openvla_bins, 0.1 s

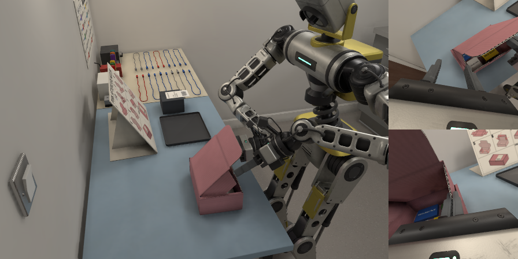R 84 84 1186, -98 19 2, -7 -45 89, 2. L 141 114 945, -71 52 47, 49 -12 86, 55. Base. Camera 789, -3 -85 -52

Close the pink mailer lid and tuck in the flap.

128 128 128 128 128 128 0 125 121 126 118 145 125 141 128 128 128
